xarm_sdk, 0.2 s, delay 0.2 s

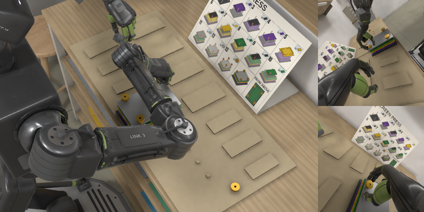R 448 51 94, 0 0 -100, 100 -7 0, 38, tips 15 20 124, 24 74 125, 6 74 125, -10 40 62, -22 40 56. L 438 268 128, 0 0 -100, -25 97 -1, 30, tips 15 -25 125, 24 -69 126, 6 -70 126, -10 -40 66, -21 -39 60. Base. Camera 3 -709 1191, 30 50 -81, 86 -52 0
right.set_servo_cartesian([448.1, 50.8, 94.4, -179.7, -0.1, 85.8])
right.set_gripper_position(340)
right.move_thumb(15.1, 20.3, 124.0)
right.move_index(24.1, 73.9, 125.2)
right.move_middle(6.1, 73.5, 125.1)
right.move_ring(-9.9, 40.1, 61.9)
right.move_little(-21.9, 40.1, 55.6)
left.set_servo_cartesian([437.7, 267.7, 128.4, -179.7, 0.1, -165.3])
left.set_gripper_position(264)
left.move_thumb(15.3, -24.7, 124.7)
left.move_index(24.0, -69.5, 125.6)
left.move_middle(6.1, -69.5, 125.5)
left.move_ring(-9.7, -40.0, 66.0)
left.move_little(-21.2, -39.3, 59.7)
base.move(0.0, 0.0, 0.0)

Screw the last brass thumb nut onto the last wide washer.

right.set_servo_cartesian([448.4, 50.6, 96.8, -179.8, -0.1, 85.9])
right.move_thumb(15.3, 19.8, 124.0)
right.move_index(24.1, 73.3, 125.3)
right.move_middle(6.1, 73.9, 125.0)
right.move_ring(-9.9, 40.2, 65.2)
right.move_little(-20.9, 39.2, 59.5)
left.set_servo_cartesian([437.7, 267.4, 128.5, -179.7, 0.1, -165.3])
left.set_gripper_position(258)
left.move_thumb(15.4, -25.3, 124.0)
left.move_index(24.2, -69.2, 125.8)
left.move_middle(6.0, -69.7, 125.6)
left.move_little(-21.0, -39.3, 59.8)
base.move(0.1, 0.0, 0.0)
